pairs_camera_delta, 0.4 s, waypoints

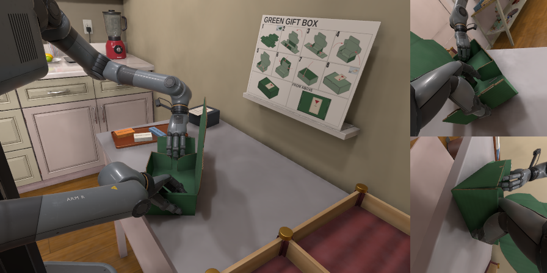R -77 198 721, 66 68 32, -2 -41 91, 4, tips 16 33 124, 24 53 125, 6 54 124, -13 53 121. L -115 52 944, -4 92 38, -2 -39 92, 75, tips 17 -1 124, 28 -92 125, 6 -93 125, -17 -93 121. Base. Camera 529, 4 -89 -45

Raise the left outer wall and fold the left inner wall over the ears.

R: position x=-1 y=-1 z=+1 rotation rx=+0.2 ry=+0.0 rz=+0.0 grip=-4 thumb thumb_x=+5 thumb_y=+29 thumb_z=-12 index index_x=-1 index_y=-16 index_z=-8 middle middle_x=+0 middle_y=-5 middle_z=-2 ring ring_x=+0 ring_y=-4 ring_z=-2 | L: position x=+1 y=-3 z=-36 rotation rx=+9.8 ry=+0.2 rz=+0.4 grip=-12 thumb thumb_x=+0 thumb_y=-3 thumb_z=+0 index index_x=+0 index_y=+0 index_z=+0 middle middle_x=+0 middle_y=+0 middle_z=+0 ring ring_x=+0 ring_y=+0 ring_z=+0 | base forward=+0 left=+0 turn_left=+0.0
